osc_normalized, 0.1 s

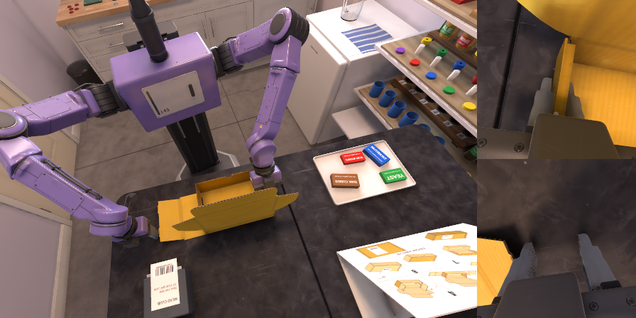R 515 -271 24, 0 0 -100, -17 -99 0, 54. L 580 157 26, 52 -9 -85, -17 -98 0, 13. Base. Camera 803 -1 760, -50 15 -85, 40 91 -7

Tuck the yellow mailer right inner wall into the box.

[0.002, 0.000, 0.001, 0.000, 0.000, 0.000, -0.15, 0.000, 0.000, 0.000, 0.000, 0.000, 0.000, 0.82, 0.000, 0.000, 0.000]
